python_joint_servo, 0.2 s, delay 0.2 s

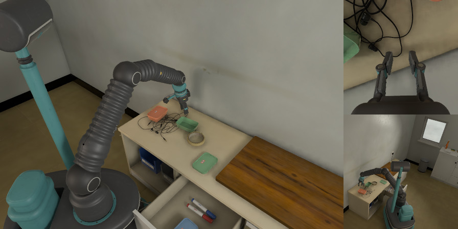R joints -53 41 82 -3 45 35, 479 553 429, 15 15 -98, -35 93 9, 35. Torso joints 89. Camera 399 -596 1282, 0 79 -61, 100 -4 -4
arm.servo_j([-0.933, 0.718, 1.439, -0.045, 0.777, 0.612])
arm.gripper.move(0.035)
torso.move(0.089)

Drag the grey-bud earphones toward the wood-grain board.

arm.servo_j([-0.939, 0.658, 1.472, -0.037, 0.823, 0.590])
arm.gripper.move(0.045)
